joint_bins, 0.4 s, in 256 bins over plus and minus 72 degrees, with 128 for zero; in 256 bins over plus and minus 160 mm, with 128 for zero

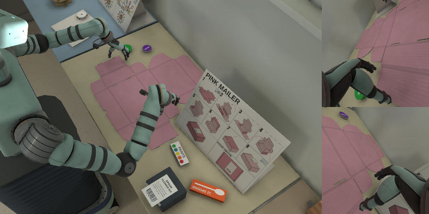R joints 42 29 -20 94 65 -104 52, 563 -181 79, -12 -2 -99, 97 23 -12, 73, tips 13 -2 105, 18 83 106, 3 84 105. L joints 35 38 -18 91 77 -90 17, 540 242 33, -10 7 -99, -81 57 12, 73, tips 13 3 105, 18 -83 106, 4 -84 105. Torso joints 249. Base. Camera 129 -795 1207, 30 47 -83, 84 -54 0

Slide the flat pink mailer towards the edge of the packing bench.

135 119 122 101 109 146 129 192 128 137 129 128 122 128 128 124 128 128 128 128 128 128 128 128 192 128 119 129 128 134 128 128 132 128 128 128 128 128
